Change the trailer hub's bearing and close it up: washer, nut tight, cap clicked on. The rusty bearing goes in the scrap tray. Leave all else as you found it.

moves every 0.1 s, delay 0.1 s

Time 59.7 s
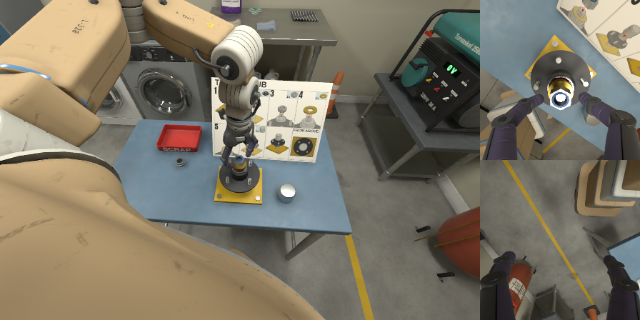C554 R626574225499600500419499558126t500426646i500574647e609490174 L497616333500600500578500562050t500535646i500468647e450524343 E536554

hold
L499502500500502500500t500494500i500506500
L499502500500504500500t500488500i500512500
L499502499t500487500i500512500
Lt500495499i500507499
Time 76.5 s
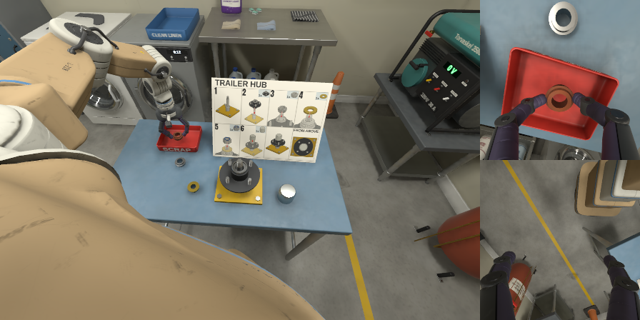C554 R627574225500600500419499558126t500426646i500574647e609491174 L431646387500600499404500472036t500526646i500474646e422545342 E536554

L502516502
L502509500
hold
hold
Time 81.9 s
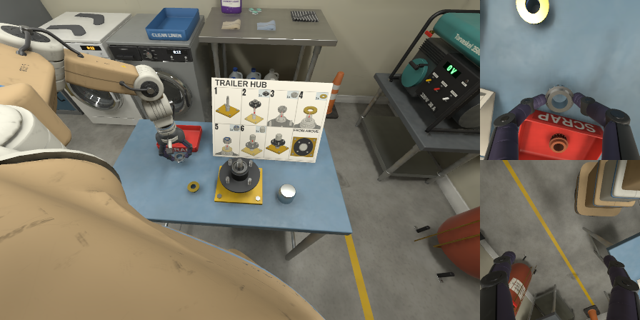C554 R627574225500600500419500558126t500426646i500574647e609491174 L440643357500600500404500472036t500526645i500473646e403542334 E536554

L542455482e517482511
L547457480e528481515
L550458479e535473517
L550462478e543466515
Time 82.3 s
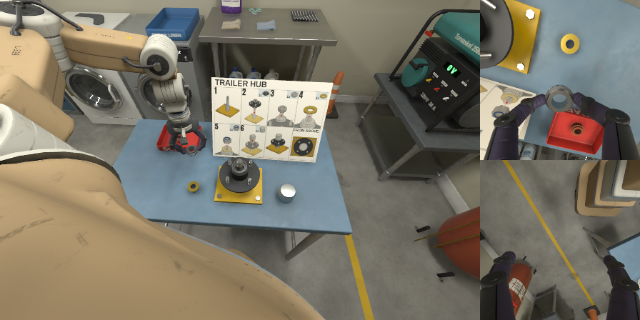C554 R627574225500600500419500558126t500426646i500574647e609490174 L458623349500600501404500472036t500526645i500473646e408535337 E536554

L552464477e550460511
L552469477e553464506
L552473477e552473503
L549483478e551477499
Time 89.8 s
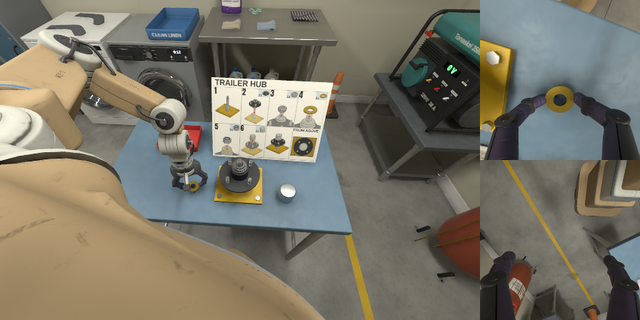C554 R627574225499600500419499558126t500426646i500574647e609490174 L455651329500600500404500472037t500527646i500474646e414548339 E536554

L499485499
L501470499
L505454500
L511445501500500500500e501470503
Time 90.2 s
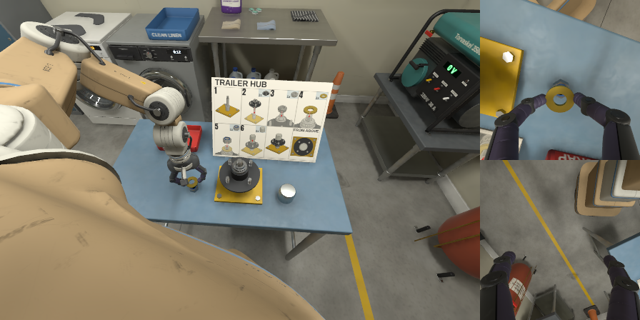C554 R627574225500600500419500558126t500426646i500574647e609490174 L455641329500600500404500472036t500527646i500474646e411544338 E536554

L519441502e512466505
L529445502e526460509
L538452503e540455509
L547463504e549461508
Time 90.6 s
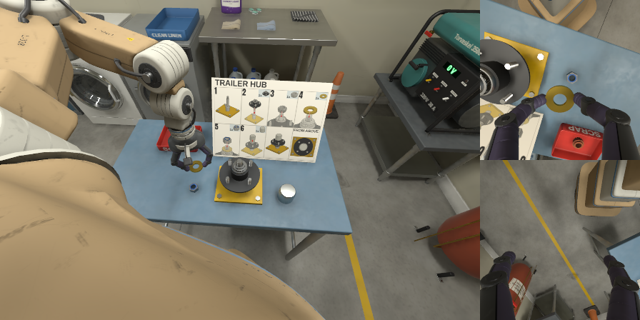C554 R627574225500600500419500558126t500426646i500574647e609490174 L465618330501600500404501472036t500527646i500474646e415531340 E536554

L553474504e554472505
L552487503
L545498503500499500500
L536507503
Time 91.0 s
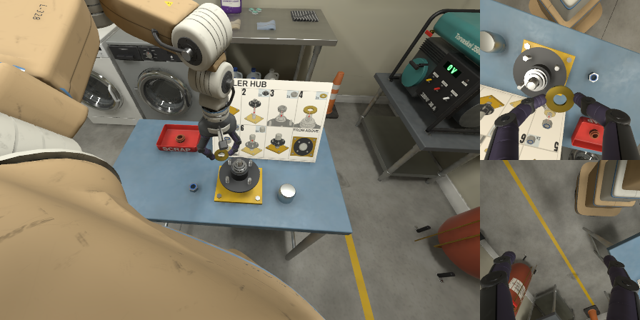C554 R627574225500600500419500558126t500426646i500574647e609490174 L486608332500600500404500472036t500527646i500474646e436518342 E536554

L526512502
L515512501
L507510500
L501506500
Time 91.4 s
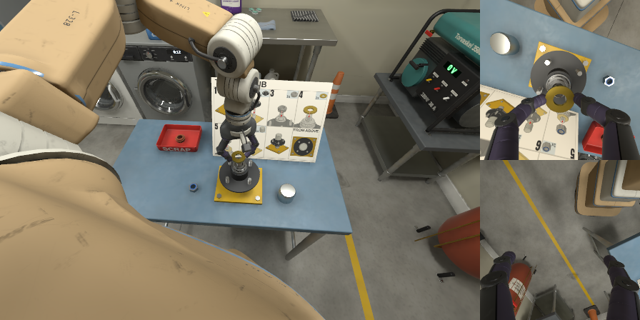C554 R626574225500600500419500558126t500426646i500574647e609490174 L496612333499600500404499471036t500527646i500474646e449520343 E536554

L499503500
hold
hold
L500504499
L500508499
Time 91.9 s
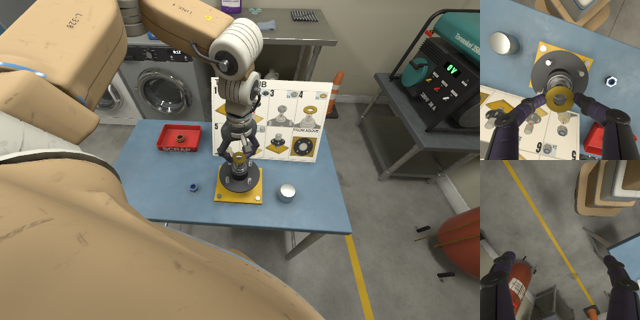C554 R626574225499600500419499558126t500426646i500574647e609490174 L496613333500600500404500471036t500527646i500474646e450521343 E536554

L499510499
L499511499
L499514499
L499516500
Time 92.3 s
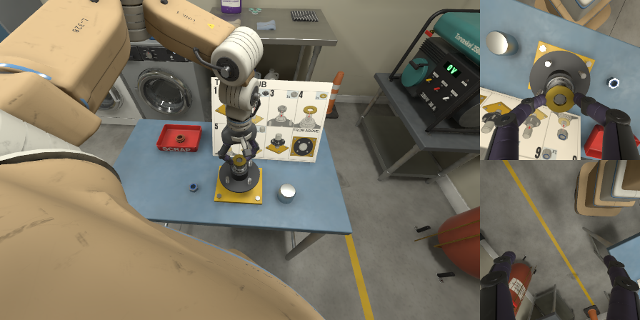C554 R626574225499600500419499558126t500426646i500574647e609490174 L497617333500600500404500471036t500527646i500474646e450523343 E536554

L499511499
hold
L499501499
hold
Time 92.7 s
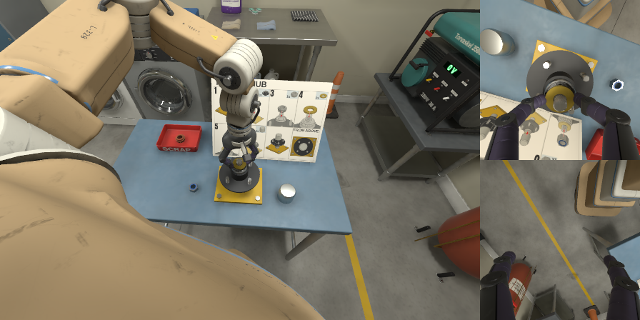C554 R626574225499600500419499558126t500426646i500574647e609490174 L497621333500600500404500471036t500527646i500474646e451526344 E536554

Lt500492498i500512497
Lt500497499i500504499
L499501500500501500500t500501500i500499500
Lt500503500i500497500
Lt500505500i500495500
Lt500509500i500492500
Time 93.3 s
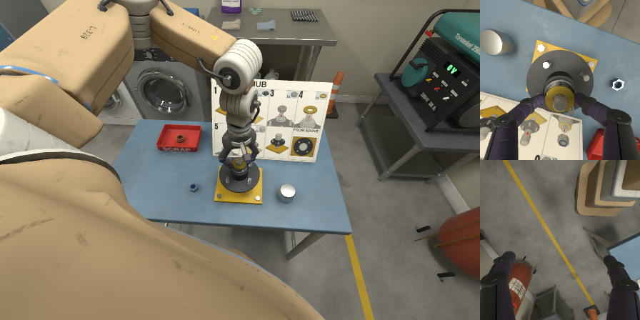C554 R626574225499600500419499558126t500426646i500574647e609490174 L497621333500600500404500472040t500529646i500472647e451526344 E536554

L500500499t500506500
L500499499i500496500
L499496499i500499500
L499484499e498487498
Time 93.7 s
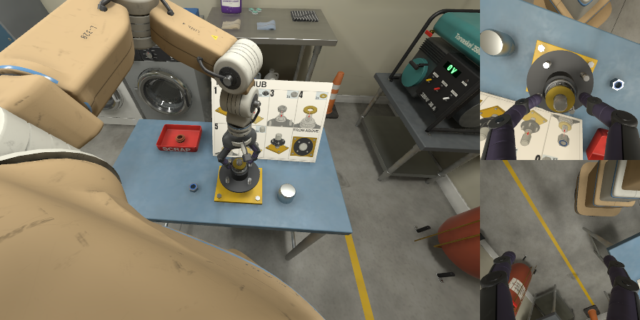C554 R626574225499600500419499558126t500426646i500574647e609490174 L497621333500600500404500472055t500536646i500465646e451526344 E536554

L496473499e493479497
L481473497
L463480496
L448492495
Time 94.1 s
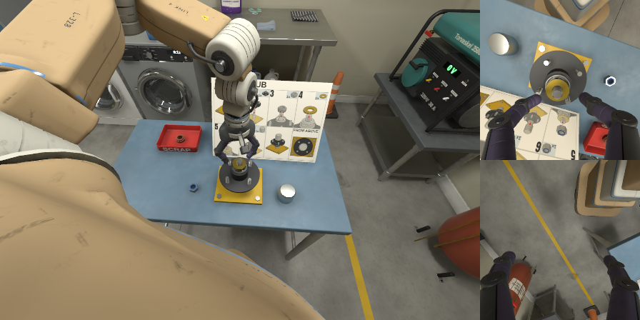C554 R626574225499600500419499558126t500426646i500574647e609490174 L493612333500600500404500472055t500536646i500465646e446520343 E536554

L440504494
L441519494
L445532494
L457542495
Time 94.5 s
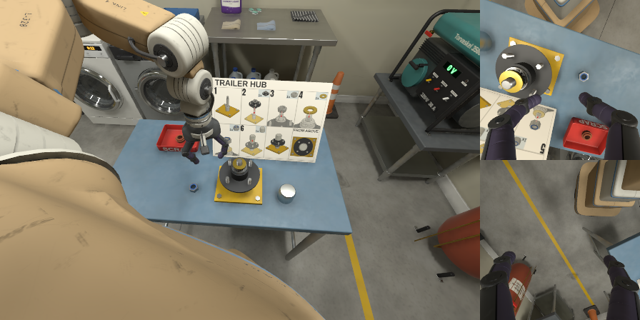C554 R627574225499600500419499558126t500426646i500574647e609490174 L471613331501600500404501472055t500536646i500465646e423523342 E536554

L468548496
L479548497
L486544498
L493535499
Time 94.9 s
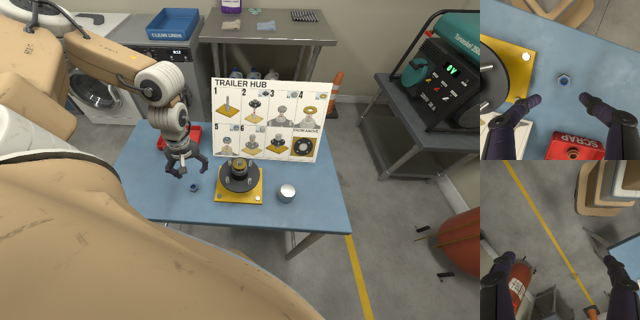C554 R627574225499600500419499558126t500426646i500574647e609490174 L457632329500600499404500472055t500536646i500465646e412536339 E536554

L496529499501499499500e499520498
L498519499e498516497
L499511499e498509498
L500507499e500505499
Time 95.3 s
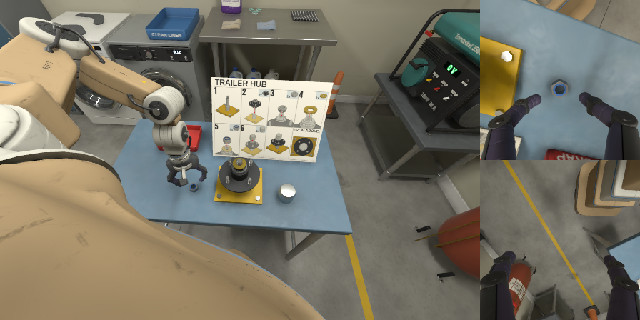C554 R627574225499600500419499558126t500426646i500574647e609490174 L454643329500600500404500472055t500536646i500465646e412543339 E536554

L500506499500500500500
hold
hold
hold
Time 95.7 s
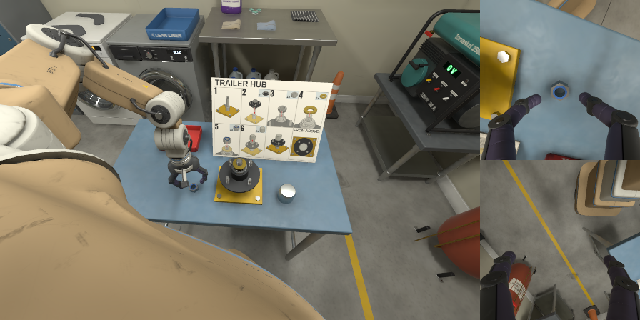C554 R627574225499600500419499558126t500426646i500574647e609490174 L454646329500600500404500472055t500536646i500465646e412545339 E536554

L499510500t500495500i500505500
L499519500
L499518500t500499500i500501500
L500513499t500496500i500506499
